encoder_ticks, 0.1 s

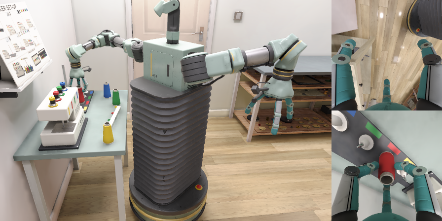R joints 70 100 -80 114 118 -95 -18, 283 -547 106, 0 0 -100, 50 87 0, 42, tips 0 -28 147, 24 15 146, -27 16 146. L joints 107 24 64 110 24 127 86, 162 586 311, 0 0 -100, 0 -100 0, 142, tips 0 82 147, 71 -41 147, -71 -41 147. Torso joints 271. Base. Camera 939 796 698, -66 -59 -46, -68 73 3
2850,3191,1134,3340,3392,963,1843,42,0,-28,147,24,15,146,-27,16,146,3263,2319,2782,3297,2319,3492,3024,142,0,82,147,71,-41,147,-71,-41,147,271,0,0,2048

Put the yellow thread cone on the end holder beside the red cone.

2850,3192,1133,3340,3391,965,1842,48,0,-31,147,27,16,146,-28,16,146,3263,2319,2782,3297,2319,3492,3024,142,0,82,147,71,-41,147,-71,-41,147,271,0,0,2048
